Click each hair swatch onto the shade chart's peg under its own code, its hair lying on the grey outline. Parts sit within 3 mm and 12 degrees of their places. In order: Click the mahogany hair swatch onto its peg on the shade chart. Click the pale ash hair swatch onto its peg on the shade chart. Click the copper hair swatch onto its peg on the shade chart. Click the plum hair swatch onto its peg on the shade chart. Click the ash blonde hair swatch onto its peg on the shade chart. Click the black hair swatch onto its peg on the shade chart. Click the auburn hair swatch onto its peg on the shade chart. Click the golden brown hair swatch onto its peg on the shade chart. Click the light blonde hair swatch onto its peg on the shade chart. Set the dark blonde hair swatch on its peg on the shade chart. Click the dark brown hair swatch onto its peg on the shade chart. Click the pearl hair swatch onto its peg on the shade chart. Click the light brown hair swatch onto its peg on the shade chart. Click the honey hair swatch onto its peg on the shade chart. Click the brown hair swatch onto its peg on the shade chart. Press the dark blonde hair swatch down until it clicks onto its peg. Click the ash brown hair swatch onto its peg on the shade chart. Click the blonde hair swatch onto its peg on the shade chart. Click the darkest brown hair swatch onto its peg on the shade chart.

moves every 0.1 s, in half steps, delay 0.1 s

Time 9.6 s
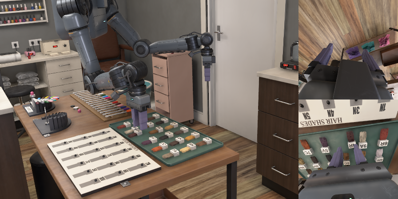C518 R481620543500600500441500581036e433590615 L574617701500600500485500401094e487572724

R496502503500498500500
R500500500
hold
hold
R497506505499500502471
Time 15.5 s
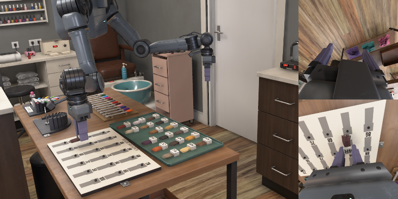C518 R427618519500600500450500587025e429590603 L574617701500600500485500401094e487572724

R465516485
R485514495
R496510498
R500506500
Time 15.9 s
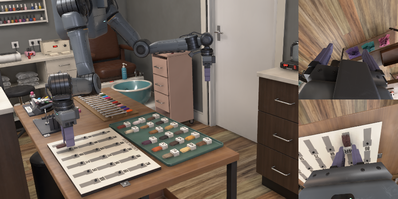C518 R420621516500600500451500587025e427590602 L574617701500600500485500401094e487572724

hold
R500502500
hold
hold
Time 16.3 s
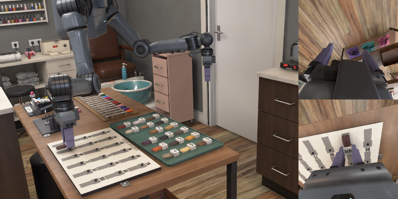C518 R420622516500600500451500587025e426590602 L574617701500600500485500401094e487572724

hold
R502502501
R504508502
R502514501
R500516500
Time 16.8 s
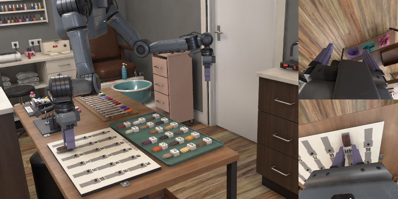C518 R420623516500600500451500587025e426590603 L574617701500600500485500401094e487572724

R500522500
R500528500
R500528500
hold
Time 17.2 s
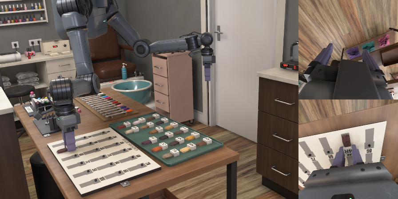C518 R420625516499600500451500587025e425590603 L574617701500600500485500401094e487572724

R500514500
R500498500
R498496499
hold
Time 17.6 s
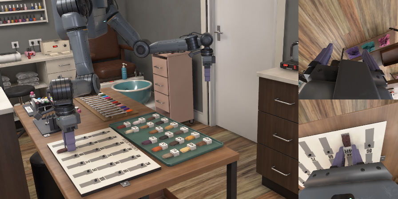C518 R420625516500600500451500587025e426590603 L574617701500600500485500401094e487572724

hold
hold
R498496499500500500516
hold
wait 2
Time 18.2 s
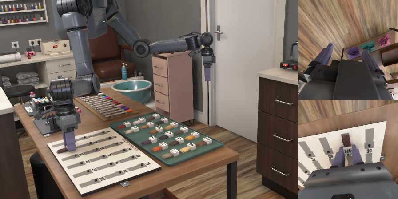C518 R420625516500600500451500587026e425590603 L574617701500600500485500401094e487572724

hold
R502500501
R502498501
R504486502
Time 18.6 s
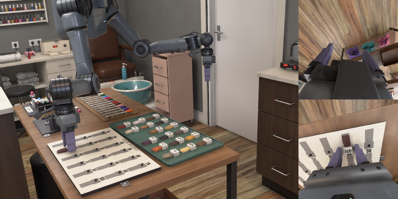C518 R420624516500600500451500587041e426590603 L574617701500600500485500401094e487572724

R508472506
R529470518
R554476535
R571488550
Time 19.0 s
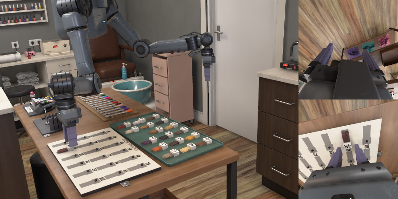C518 R425618519500600500451500587041e429590606 L574617701500600500485500401094e487572724

R580496555
R582500555
R584500556
R584502556e509500542
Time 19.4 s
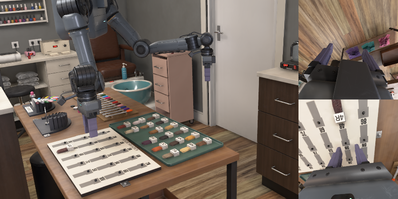C518 R443617531499600500451500587041e430590616 L574617701500600500485500401094e487572724

R584502556
R584500556
R582500555
R579502552
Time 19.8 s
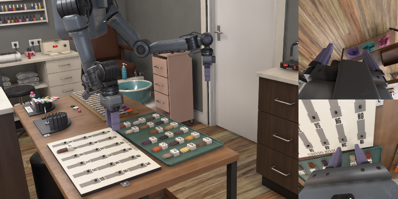C518 R461618544499600500451500587041e430590623 L574617701500600500485500401094e487572724

R570504548
R551508536
R533514523
R515512510
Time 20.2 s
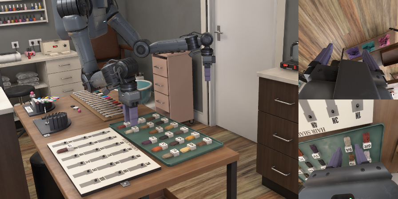C518 R475619553499600500451500587041e429590624 L574617701500600500485500401094e487572724

R504508502
hold
R500502500
hold
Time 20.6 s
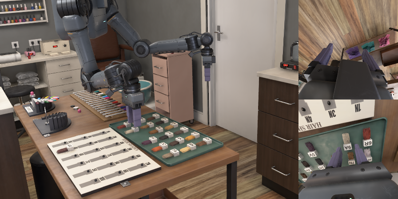C518 R476621554500600500451500587041e429590624 L574617701500600500485500401094e487572724

hold
R501508498
R501516498500502500500
R500522500
R500524500
